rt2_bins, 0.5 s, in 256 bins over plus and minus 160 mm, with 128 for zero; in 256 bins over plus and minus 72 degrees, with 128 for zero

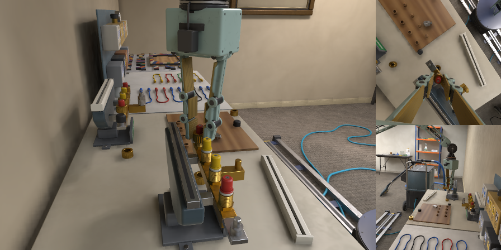R 1007 143 146, 0 0 -100, -73 68 0, 30. Base. Camera 1117 659 379, -15 -91 -39, -99 16 1

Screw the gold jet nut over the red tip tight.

0 128 128 128 128 128 128 193 128 128 128
